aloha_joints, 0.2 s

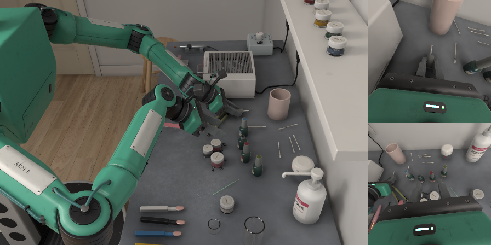R joints 73 29 -81 109 -151 72 -112, 675 -32 153, 76 20 -62, 25 -97 0, 42. L joints 57 38 -74 95 -164 65 73, 743 217 16, 77 10 -63, 12 -99 -2, 18. Torso joints 544. Camera 672 -815 842, -9 76 -65, 100 8 -6
[0.993, 0.665, -1.294, 1.651, -2.871, 1.143, 1.265, 0.16, 1.281, 0.515, -1.411, 1.897, -2.630, 1.263, -1.947, 0.38, 0.544]

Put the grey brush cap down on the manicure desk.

[0.993, 0.664, -1.294, 1.646, -2.862, 1.143, 1.262, 0.00, 1.282, 0.514, -1.411, 1.896, -2.629, 1.263, -1.948, 0.38, 0.544]
